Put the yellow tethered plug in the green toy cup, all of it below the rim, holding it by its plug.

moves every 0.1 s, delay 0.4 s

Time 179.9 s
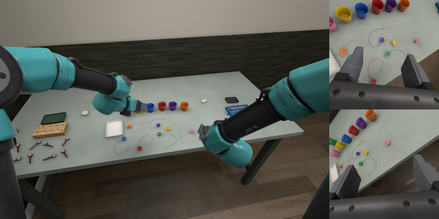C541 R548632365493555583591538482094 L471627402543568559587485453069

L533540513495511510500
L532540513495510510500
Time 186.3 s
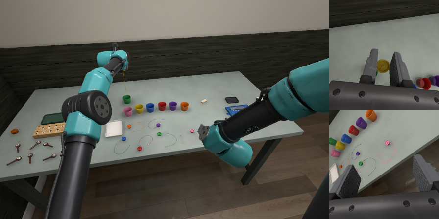C541 R548632365493555583591538482094 L436612482516555582598500481024

hold
hold
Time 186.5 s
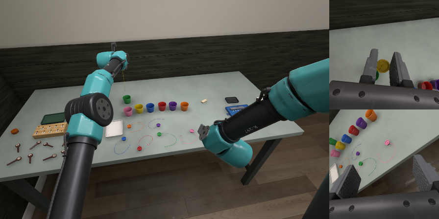C541 R548632365493555583591538482094 L435612483515554583598500482024

hold
hold
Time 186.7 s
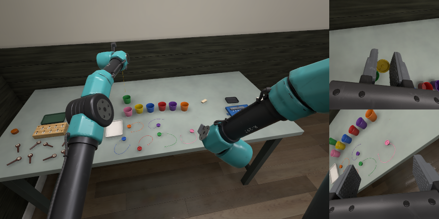C541 R548632365493555583591538482094 L435612483515554583598500482024

hold
hold
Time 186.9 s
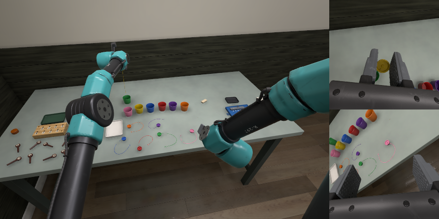C541 R548632365493555583591538482094 L435612483515554583598500482024

hold
hold
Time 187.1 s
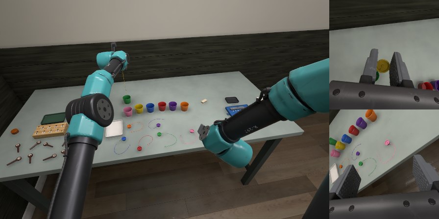C541 R548632365493555583591538482094 L435612483515554583598500482024

hold
hold
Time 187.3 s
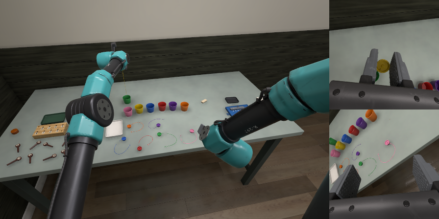C541 R548632365493555583591538482094 L435612483515554583598500482024

hold
hold
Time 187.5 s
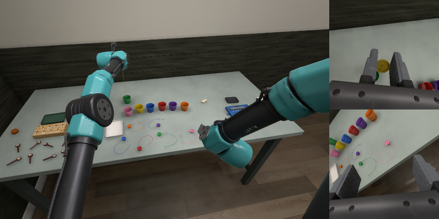C541 R548632365493555583591538482094 L435612483515554583598500482024

hold
hold
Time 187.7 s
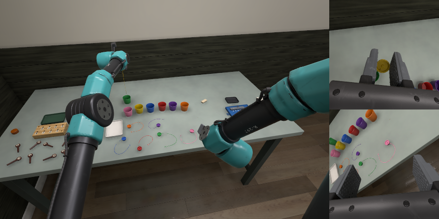C541 R548632365493555583591538482094 L435612483515554583598500482024

hold
hold
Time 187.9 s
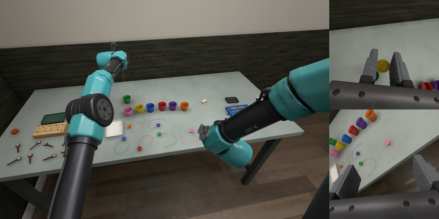C541 R548632365493555583591538482094 L435612483515554583598500482024

hold
hold
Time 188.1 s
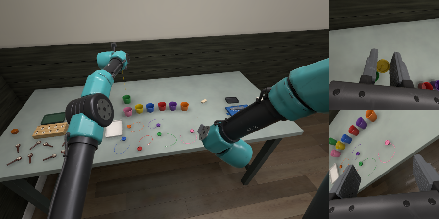C541 R548632365493555583591538482094 L435612483515554583598500482024

hold
hold
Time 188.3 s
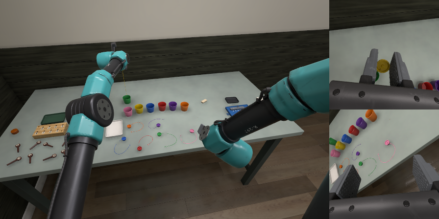C541 R548632365493555583591538482094 L435612483515554583598500482024

hold
hold
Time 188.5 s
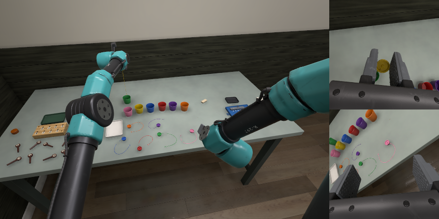C541 R548632365493555583591538482094 L435612483515554583598500482024

hold
hold
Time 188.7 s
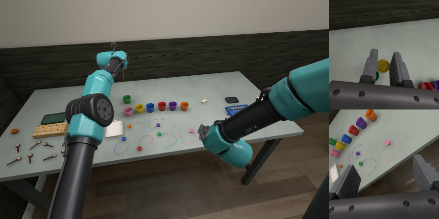C541 R548632365493555583591538482094 L435612483515554583598500482024

L499505500
L499510501
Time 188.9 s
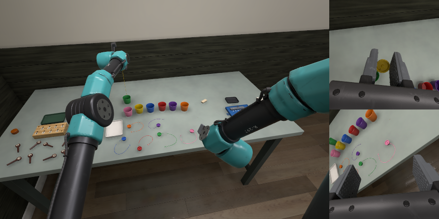C541 R548632365493555583591538482094 L435612483515554583598500482024

L501515504
L503518508
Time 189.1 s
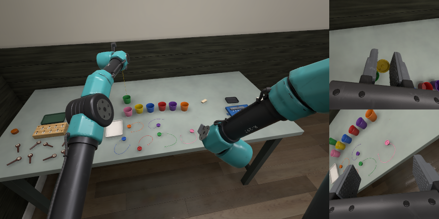C541 R548632365493555583591538482094 L435612483515554583598500482024

L504519509
L503517507
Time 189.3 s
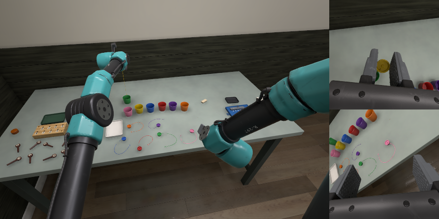C541 R548632365493555583591538482094 L434614483515554583598500482024

L502517503
L501518501499500501500
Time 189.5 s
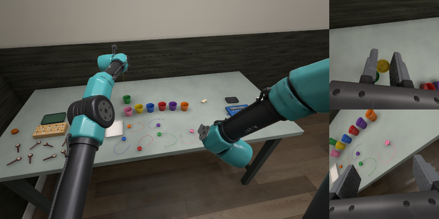C541 R548632365493555583591538482094 L435618485516554583598500482024

L500516500498500501500
L501520500
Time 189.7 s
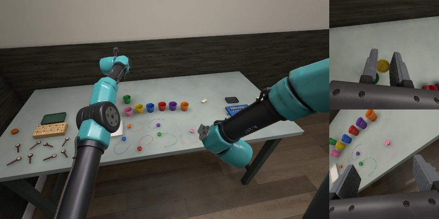C541 R548632365493555583591538482094 L436623486515554583598500482024

L499514500499500500500
L500512500
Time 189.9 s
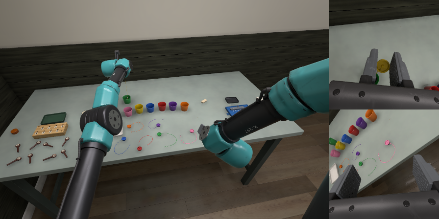C541 R548632365493555583591538482094 L436625487515554583598500482024

L501510500
L500505500
